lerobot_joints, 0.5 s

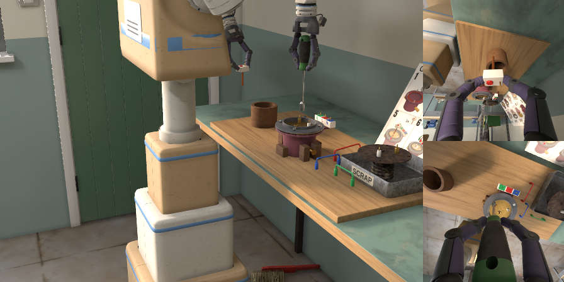R joints 124 -2 -125 96 -51 30 -98, 375 -78 278, 0 0 -100, 28 -96 0, 20, tips 0 -18 145, 0 19 146. L joints 84 71 -91 124 -59 6 -23, 331 271 218, 13 -47 -88, 97 26 0, 31, tips 0 24 146, 0 -23 146. Torso joints 626. Base. Camera -442 -1405 591, 34 88 -34, 93 -37 -1
{"right_j1.pos": 124.2, "right_j2.pos": -1.5, "right_j3.pos": -124.6, "right_j4.pos": 96.4, "right_j5.pos": -51.2, "right_j6.pos": 29.9, "right_j7.pos": -98.3, "right_grip.pos": 16, "right_thumb_x.pos": 0.0, "right_thumb_y.pos": -17.9, "right_thumb_z.pos": 145.3, "right_index_x.pos": 0.0, "right_index_y.pos": 18.7, "right_index_z.pos": 146.1, "left_j1.pos": 84.1, "left_j2.pos": 71.1, "left_j3.pos": -90.8, "left_j4.pos": 123.7, "left_j5.pos": -59.0, "left_j6.pos": 5.7, "left_j7.pos": -22.5, "left_grip.pos": 24, "left_thumb_x.pos": 0.0, "left_thumb_y.pos": 24.0, "left_thumb_z.pos": 145.6, "left_index_x.pos": 0.0, "left_index_y.pos": -23.2, "left_index_z.pos": 146.4, "t1.pos": 626.5, "forward.pos": 0.0, "left.pos": 0.0, "turn_left.pos": 0.0}

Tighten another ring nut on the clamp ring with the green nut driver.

{"right_j1.pos": 123.6, "right_j2.pos": 3.2, "right_j3.pos": -126.2, "right_j4.pos": 99.0, "right_j5.pos": -47.4, "right_j6.pos": 27.4, "right_j7.pos": -106.7, "right_grip.pos": 4, "right_thumb_x.pos": 0.0, "right_thumb_y.pos": 7.2, "right_thumb_z.pos": 132.6, "right_index_x.pos": 0.0, "right_index_y.pos": -16.7, "right_index_z.pos": 127.3, "left_j1.pos": 84.1, "left_j2.pos": 71.0, "left_j3.pos": -90.8, "left_j4.pos": 123.7, "left_j5.pos": -59.0, "left_j6.pos": 5.6, "left_j7.pos": -22.5, "left_grip.pos": 12, "left_thumb_x.pos": 0.0, "left_thumb_y.pos": 12.2, "left_thumb_z.pos": 141.8, "left_index_x.pos": 0.0, "left_index_y.pos": -7.1, "left_index_z.pos": 140.8, "t1.pos": 626.5, "forward.pos": 0.0, "left.pos": 0.1, "turn_left.pos": 0.0}
